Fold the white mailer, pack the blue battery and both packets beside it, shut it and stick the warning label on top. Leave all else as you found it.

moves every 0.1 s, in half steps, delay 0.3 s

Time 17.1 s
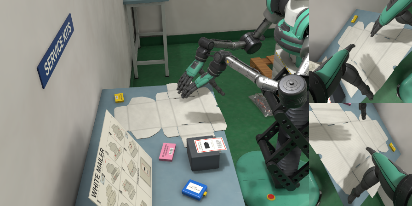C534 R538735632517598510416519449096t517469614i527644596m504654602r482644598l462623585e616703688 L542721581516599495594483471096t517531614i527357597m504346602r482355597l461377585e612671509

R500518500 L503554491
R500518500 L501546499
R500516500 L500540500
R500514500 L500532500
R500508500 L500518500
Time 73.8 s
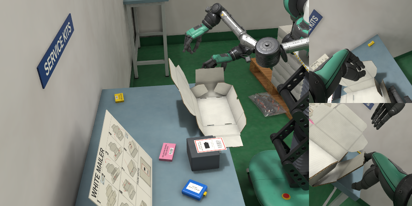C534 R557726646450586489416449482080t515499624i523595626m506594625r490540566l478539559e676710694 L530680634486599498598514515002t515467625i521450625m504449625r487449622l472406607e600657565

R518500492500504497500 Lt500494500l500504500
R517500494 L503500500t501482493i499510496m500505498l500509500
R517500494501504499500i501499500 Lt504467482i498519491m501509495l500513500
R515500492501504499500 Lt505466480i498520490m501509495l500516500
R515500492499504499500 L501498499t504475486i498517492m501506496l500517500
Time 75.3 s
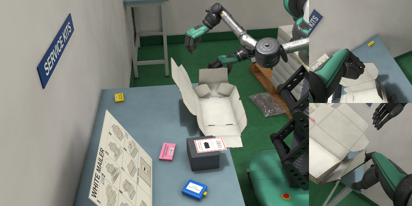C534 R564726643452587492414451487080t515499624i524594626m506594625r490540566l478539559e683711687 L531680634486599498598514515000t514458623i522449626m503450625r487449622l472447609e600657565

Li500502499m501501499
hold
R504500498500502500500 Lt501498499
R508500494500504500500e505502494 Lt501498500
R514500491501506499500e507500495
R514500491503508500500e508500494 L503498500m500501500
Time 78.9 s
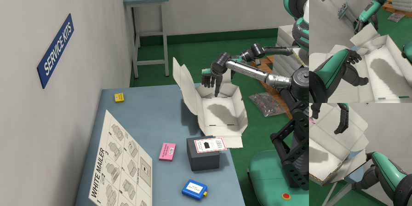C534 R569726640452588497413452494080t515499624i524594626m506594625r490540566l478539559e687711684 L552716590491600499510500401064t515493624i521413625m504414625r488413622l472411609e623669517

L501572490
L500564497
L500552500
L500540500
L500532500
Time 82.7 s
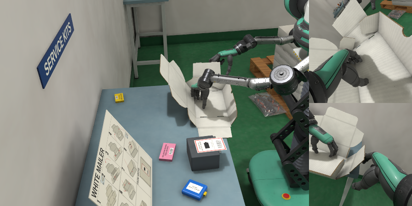C534 R570728660464587467407467514080t515499624i524594626m506594625r490540566l478539559e687705705 L540741612491600500509501400062t515495624i521422624m504414625r488413622l473411609e612678543

R503500479501496501500 L501524501
R508500459500492503500 L501528501
R511502453496494504500
R507502457493502505500
R504502466489514506500 L500528500
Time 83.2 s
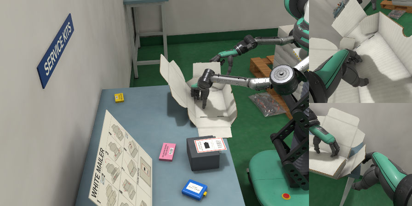C534 R571728656464587467407466511080t515499624i524595626m506594625r490540566l478539559e688705703 L540741612491600500509501400062t515496624i521423624m504414625r488413622l473411609e612678543

R502504474485522508500i500499500
R501504479481528509500e542504414
R499504480482528508500e537498417
R492502482486528509500e528496414
R484502485492524512500e514496417
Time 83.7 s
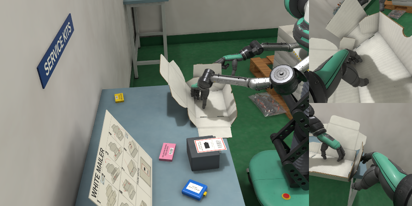C534 R573728647453580463412462528080t515499624i523595625m506594625r490540566l478539559e696708685 L540741612491600500509501400063t515496624i521423624m504414625r488413622l473412609e611678544

R474500490498516511500e495502452
R466498496502506510500e478508488
R459498500505502510500e468512511
R460498501506500508500e468512517
R475500501e479508511
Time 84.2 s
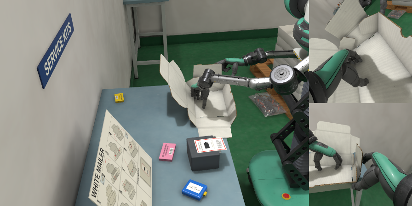C534 R569727643440572467422456545081t514498624i523594625m506594625r490540566l478539559e698708670 L540741612491600500509501400062t514496624i521423624m504414625r488413622l473412609e611678544

R486502501501500501500t501502501e493504505
Rt501503501
Ri501500500
R494504500501498501500t501504501
R491500495509490503500t501505501e489502536
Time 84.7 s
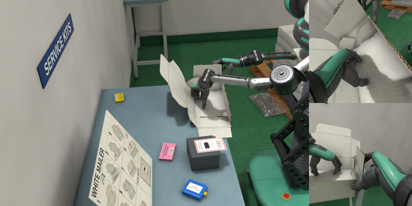C534 R564726643437571469424451544082t515497624i523594625m506594625r490540566l478539559e693710673 L540741612491600500509501400063t514496624i521423624m504414625r488413622l473412609e611678544

R490498488519482504500e473504570
R488498486524480503500i500498500m500498500e463502581
R490498485527482500500t501508501i500496500m500496500r500501498l501500498
R491498483531490499500r500500497
R491498483534496499500l501500497
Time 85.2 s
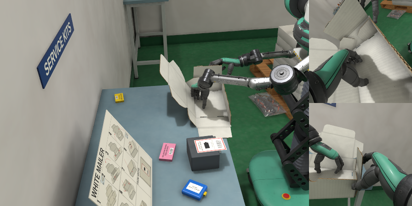C534 R564725641438573471422445530081t514498624i524594625m506594625r490540566l478539559e689710685 L540741612491600500509501400063t514496624i521423624m504414625r488413622l473412609e612678544

R491500483534498493500r500500497
R488502483532496489500t502506501i500499501r500500497l500500497
R485504484531492488500t502504501i500500501m500501500l500501498
R487506485528490485500t502503500i501502500m500502500r500501499
R490506488518494489500t502503501
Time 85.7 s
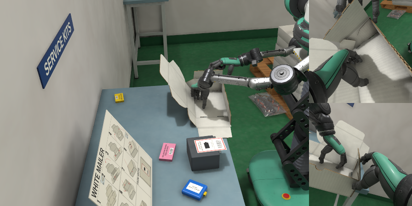C534 R563725638443582490418444509077t513498625i523591625m506590625r490540562l479539556e681711688 L540741612491600500509501400063t514496624i521423624m504414625r488413622l473412609e611678544

Rt502506501i502500500m500501500
Rt501505501
R494506497500498497500t502506501m500499500
Rt502508501i501498500m500498500r500501499l500501499
Rr500501498
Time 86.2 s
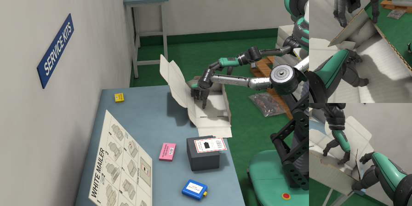C534 R563725637448586499414448498080t514497625i522593626m506592625r490541561l479540555e675712688 L540741612491600500509501400063t514496624i521423624m504414625r488413622l473412609e612677544

Ri501497500
R490506496500496494500l500500499
R488508495500492489500t502505501i501498501
R488510495501492487500t502504501m500501500
R491510495501492487500t502503500i502500500m500502500r500500501l501500501
Rt502504501m500501500r500500502l501499502
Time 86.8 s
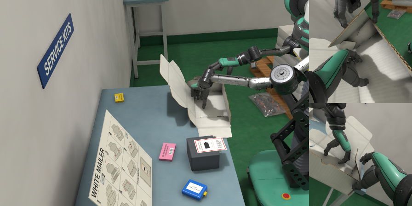C534 R563726636451587498413451497078t513498625i522592625m506590625r490542559l478541553e673712689 L540741612491600500509501400063t514496624i521423624m504414625r488413622l473412609e612678544

Rt502508501i502498500m500499500r500500501l501500501
R494506497500498497500t502507501r500500499
Rt502505500m500499500l500500499
Ri501498500r500500499
Rt502502500i501499500m500501500r500500501l500500501
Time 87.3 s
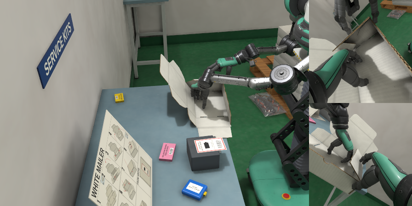C534 R562726636456590497410456493077t513499625i522593625m506590625r490541560l479541554e671711691 L540741612491600500509501400063t514496624i521423624m504414625r488413622l473412609e612678544

Rm500502500r500500502l500500502 L501524499
Rt501502501r500500503 L501520499
Rt501501500i502500500l501499502 L500516497
R494506497r500499502 L500512497
Rl500499502 L501506499
Rr500500501l500500501 L501502496
Rr500500501l500500501 L505490486
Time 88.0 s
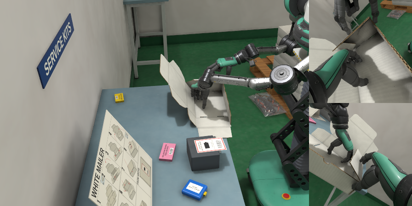C534 R562726636456590496410456493080t514498624i522593625m506592625r490541562l479540556e671711691 L540741612491600500509501400062t514494624i521421624m504414625r488413622l473412609e612678543

L506472473t500501500i500495500
L507446463i500498500
Rr500500501 L508426461
L507406469500498500500
L502394480500494500500e499458460
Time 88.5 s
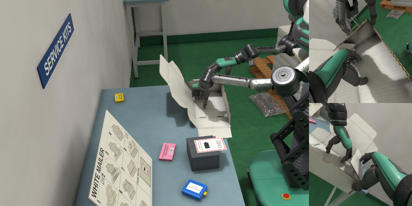C534 R561727636456590496410456493080t514498624i523595625m506592625r490541564l479539558e670711691 L541737608491600499509500400063t515492624i521414625m504414625r488413622l473412609e613676536

L483390492503482500500e491456475
Rm500501500 L465396503504470501500e486460492
Rl500500501 L448400512507458501500e482462505
L438402516509452503500
L436404519507450504500
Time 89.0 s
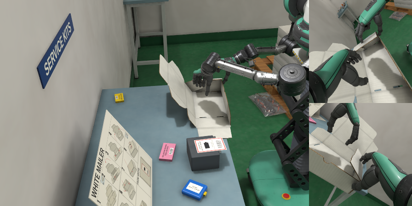C534 R562727635456590496410456493080t514499624i523596625m506592625r490541564l479539558e670711691 L540711602490600500518502402064t515493624i521413625m504414625r488413622l473412609e613666528

L436404519507450504500
L437404518509450505500
L437414518509448505500
L433446519509446505500
L431480521509444505500
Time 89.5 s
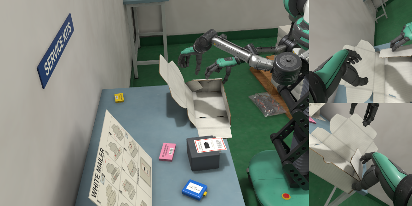C534 R562727635456590496410456493081t514499624i523596625m506593625r490541565l479539559e670711691 L526687606488599502555508417064t515493624i521413625m504414625r488413622l473412609e607657532

Rt501502501i500496501m500499500 L429508521509444505500
L426522521509442505500e481488570
L426528521509440505500
L431526521509444505500
Rt500503500i500495500m500499500 L457520514504466504500
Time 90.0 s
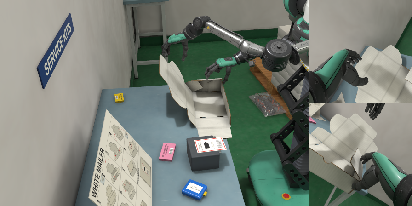C534 R562727635456590496410456493080t515499624i523596625m506593625r490541565l478539559e671711691 L506676611483598503590517459064t515493624i521413625m504414625r488413622l473411609e600649549

Rt500504500m500498500r500500499l500500499
Rr500500498l500500498
L501502499500500500500
Rt500502500
Rm500501500
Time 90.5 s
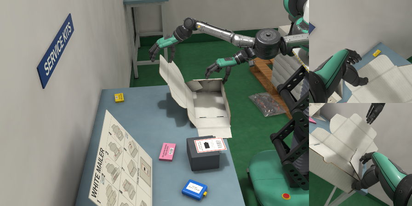C534 R562727636457590496410456493079t515499624i523595625m506591625r490541565l478539559e670711691 L494680615479598502597521490064t515493624i521413625m504414625r488413622l473411609e598647563

Ri501496501
Rt500501500r499500501l501500501
R500504500 L496514496t500494500i500506500m500505500r500505500l500505500
L485536489
Rr500500501 L483550489t500494500i500506500m500505500r500505500l500505500
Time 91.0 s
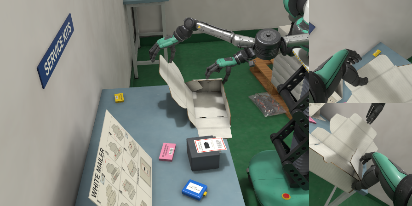C534 R562727635456590496410456493078t515500624i523595625m506591625r491540563l478539557e670711691 L494680615479598502597521490064t515493624i521413625m504414625r488413622l473411609e598648563

L488554495t500495500i500505500m500505500r500505500l500505500
L499544499i500505500m500505500r500505500l500505500
L511530500t500496500i500505500m500505500r500505500l500505500
L520510502500498500500t500496500i500505500m500505500r500505500l500505500
L527490512t500496500i500504500m500505500r500505500l500505500
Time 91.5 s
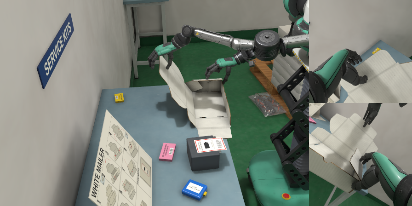C534 R562727635456590496410456493079t515499624i524595625m506591625r490540564l479539558e671711691 L492690613480598502597521490049t515485624i521421625m504421625r488420622l473419609e599652566

L530478520500498497500t500497500i500504500m500505500r500505500l500505500
Rl500500501 L532476521t500496500i500504500m500505500r500505500l500505500
Ri500497500 L532478524i500504500m500505500r500505500l500505500e499492486
L533480523500498497500t500496500i500504500m500505500r500505500l500505500e500490489
L533480523t500496500i500504500m500505500r500505500l500505500e498492493
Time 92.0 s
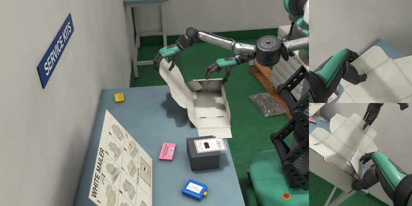C534 R562727635456590496410456493079t515499624i524595625m506591625r490540564l479539558e671711691 L498690616480598502598520491037t515480624i521428625m504429625r488428622l473427609e599654560

L533482523500498497500t500496500i500504500m500505500r500505500l500505500
L533482523500498497500t500496500i500504500m500505500r500505500l500505500
L535482521500498497500t500496500i500504500m500505500r500505500l500505500
L535484521t500496500i500504500m500505500r500505500l500505500
L535486521500498497500t500496500i500504500m500505500r500505500l500505500
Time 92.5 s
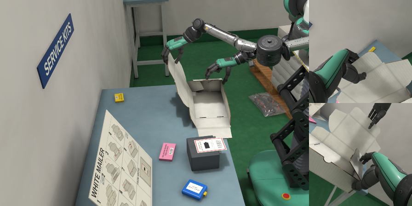C534 R562727635457590496410456493079t515500624i524595625m506591625r490540564l479539559e670711691 L507685622482598501598518493024t515475624i521434625m504436625r488436622l473434609e599652558

L536488523t500496500i500504500m500505500r500505500l500505500
L536490523500498497500t500496500i500504500m500505500r500505500l500505500
L536492517t500496500i500504500m500505500r500506500l500506500
L537494510500498497500t500496500i500504500m500505500
L538496503t500496500i500505500
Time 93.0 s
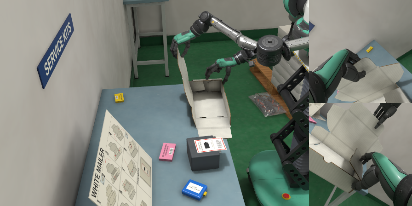C534 R562727635457590496410456493079t515499624i524595625m506591625r490540564l479539559e670711691 L516681628483599501598517494013t515470624i521440625m504443625r488443622l472441609e599652557

L541496500500498497500t500495500i500505500e501498484
L541498500t500501500i500505500e501498484
L541500500500498497500t502484494i500507497m500505497r500505499l501502499e502500483
L534500499t504469485i499514492m501510494
Lt506458475i498519488m501513492r501507497l501502499
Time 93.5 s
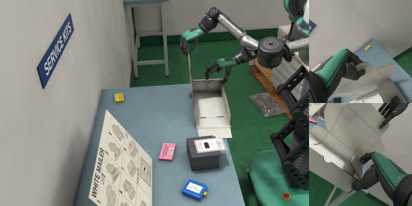C534 R562727635457590496410456493079t515499624i523595625m506591625r490540564l479539559e670711691 L527680630485599501599515496002t515465625i521447625m504449626r488448622l472447610e600652554

Lt506460476r502508496l500501500
Lm500513493
Lt506461477
Lr501507497l500501500
hold
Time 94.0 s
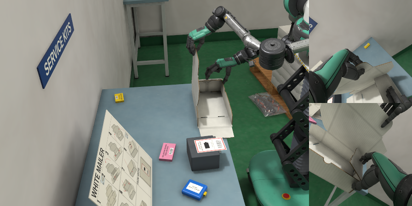C534 R562727635457590496410456492079t515499624i524595625m506591625r490540564l479539559e670711691 L533680630486599501599514497000t515461623i522449624m505450625r487450622l473449609e600653552

hold
hold
hold
L501498501m499513492r502507496l501501500
hold
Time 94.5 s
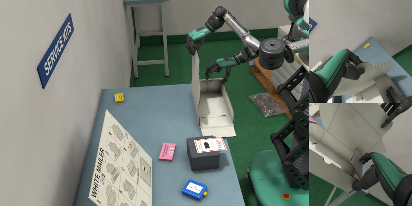C534 R562727635457590496410456492079t514499624i524595625m506591625r490540564l479539559e670711691 L533680630486599501599514496000t516461623i522449624m506450625r487450622l473449609e600653552

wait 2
R497504497501492493500m500501500 L496498502r500505497l500501499
R493506493502484486500t501500500i500499501m500502500r500500501 L493498502
R490508493504482481500t501498500i501501501m500504500l500500501 L492498500
R490508493504482481500i501502501m500504500r500500501 L494500500
R493508493503484479500r500500501 L497500500
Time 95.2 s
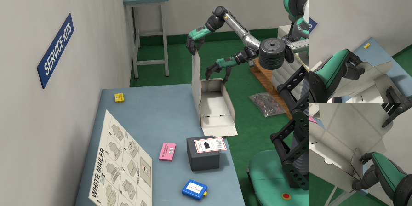C534 R561727635459591495409459489079t514499624i523594625m506592625r490540565l479539559e667711693 L533680630486599501599514497000t516461623i522449624m506450625r488451621l474450608e600652552

R494508495505488477500e452488510
R493500496506492470500
R494492497509494464500
R494486497510496463500 L497500500
R494486497510494463500t499501501m501499501
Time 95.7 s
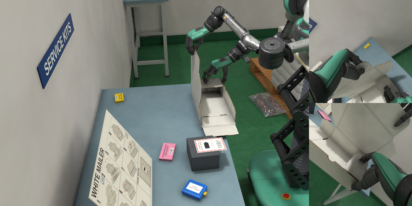C534 R560729634475597494406474476084t515497624i524596626m506597625r490540566l478539560e658709696 L532680630486599501599514497000t516461623i522449624m506450625r487451621l473450608e600652553

R494488503509486470500
R495492509506476481500 Lt505462478l501500500
R495496512504468490500m501498500
R495500514501464496500
R495502514497462500500 Li498519490l499500500
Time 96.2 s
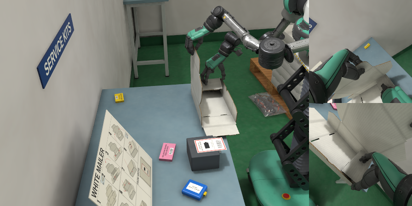C534 R560726634505600502405506469085t515497625i524596626m506597625r490540566l478539560e642705691 L531680630486599501599514497000t516461623i522449624m506450625r487451621l473450608e600652553

R495504514496462504500
R492504514495462506500
R492504514495462506500
R492504514495464506500 Lt504463478i499521489m500513493
R492506514493464507500m500501500
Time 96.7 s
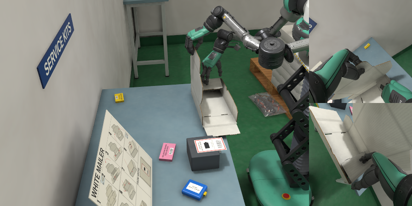C534 R558726638506600505423508437083t515498625i524596626m507595625r490540566l478539560e638701698 L531680630486599501599514497000t516461623i520448624m506450625r487452620l473450608e600652553

R491508513488466508500m499502501
R491510513483468509500 Lm502511494
R489510512482468511500
R489510512483468509500
R489512512483468506500m500501500 Lm497515491
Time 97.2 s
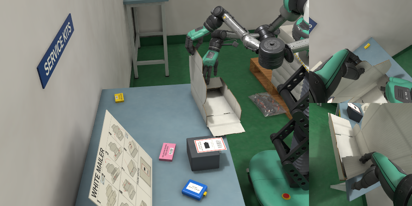C534 R556727641500600499445499417083t515498625i524596626m507595625r490540566l478539560e638699702 L531680630486599501599514497000t516460623i521448625m502451625r487452620l473450608e600652553

R488510510483468506500 L500498500
R486506506490466505500m500500499
R485504505496462502500 Lm500514492
R483502503497462500500
R485502505500464500500m500499500
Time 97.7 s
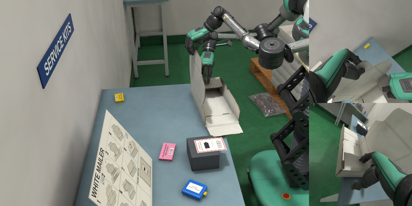C534 R552729643495598480475479405084t515498625i524596626m506597626r490540566l478539560e634697702 L531680630486599501599514497000t516460623i521448625m505450625r487452620l473450608e600652553

R490500502500478500500 Lt503463478m502512493r501504499
R496500502500492500500
Rm500499501
hold
hold
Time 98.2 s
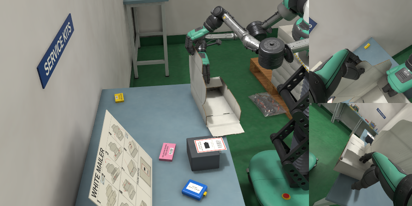C534 R549729644501597477502477403084t515498625i524596626m506596625r490540566l478539560e625691698 L531680630486599501599514497000t516460623i521448625m503451625r488452621l473450608e600652553

R503502494503490500500i500499499m500497500
R505502488506480500500t500502500i500497500m500495500
R504502487503482500500i500496500
R504500490t500502499i500495500m500495500
R504500490497500500500t500502499i500496500m500495500
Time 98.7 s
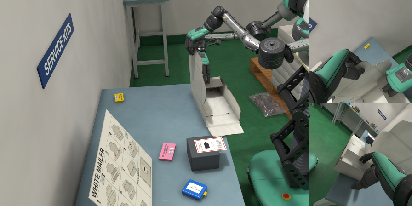C534 R549729643502598478507478403082t515498625i524595625m506595625r490540566l478539560e623690696 L531680630486599501599514497000t516460623i521448625m503451625r488452621l473450608e600652553

R503500491497500500500t500503500i500496500m500495500
R501502493496500499500t500505500i500495500m500495500
R501502490496500499500t500505500m500495500
R501502490496500499500t500504500i500496500m500495500
R503500491497500500500t500504500i500495500m500495500
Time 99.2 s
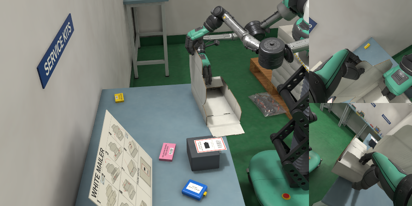C534 R550729641503597477513477404071t515502624i524589626m506587625r490540566l478539560e622690695 L531680630486599501599514497000t516460623i521448625m503451625r488452621l473450608e600652553

R501502490507500501500t500505500i500495500m500495500
R502506486517500502500i500495500m501496501 Lt502463478m503513492r501505498
R501508484523500502500t500505500i500495500m501496501
R501508487524500503500t500505500i500495500m500496501
R503508491528500505500t501500500i500495500m500495500
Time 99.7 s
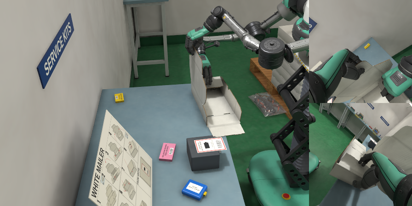C534 R550730638503597478513478403056t515509624i524581625m506579625r490540566l478539560e622690694 L531680630486599501599514497000t516460623i521448625m503451625r488452621l473450608e600652553

R501508496531502505500i500495500m500495500
R500510497534502504500i500495500m500495500
R501510499534500504500t500501500i500495500m499500500
R500506500530500503500i500495500m500501500
R500506503523500502500i500495500
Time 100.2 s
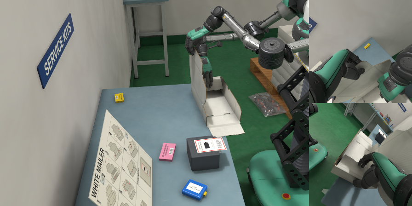C534 R551732637499600503512503401049t515509624i524574625m507573625r490540566l478539560e619688692 L531680630486599501599514497000t515460623i521448625m503451625r488452621l473450608e600652553

R499504504517500502500t500503500i500499500m501500500
R502502504513500501500t500509500i499496499m500496499r500500499l501500499
R500500503510500501500r500500498l501500498
R500502503510500501500t500509499i500495499m500495499
R500500503511500502500i500495499m500495499r500500498 Lt502464479i498522488m503514491r501505497
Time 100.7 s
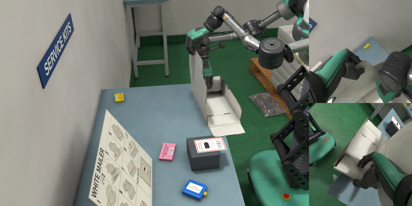C534 R550734638497597525512525404046t515511624i524570626m507573625r490540566l478539560e617686690 L531680630486599501599514497000t516460623i521448625m503451625r488453621l473450608e600652553

R500500503511500502500t500509499i500494499m500495499l500500499
R500500503507500501500t501509499i499493499m499494499
R500498503t501510499i499493499m499494499r500501499l500500499
R499496504t501511499i499493499
Rt501512498i500493498m500494499r500500499l500501499
